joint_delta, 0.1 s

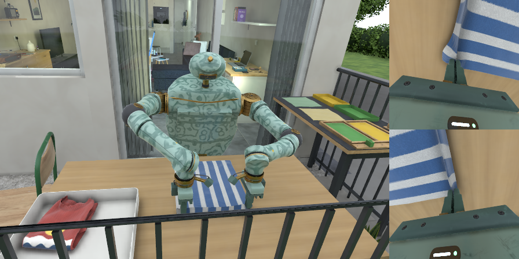R joints 119 16 -117 71 -96 87 -70, 628 -110 820, 0 -1 -100, 100 8 0, 3. L joints 94 26 -75 81 119 -121 9, 605 139 820, 0 1 -100, -100 -7 0, 2. Torso joints 175. Base. Camera 1290 -133 1461, -90 7 -43, 6 100 4

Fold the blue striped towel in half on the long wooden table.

R525513504532503516508497 L525511491528538484531498 B500500500
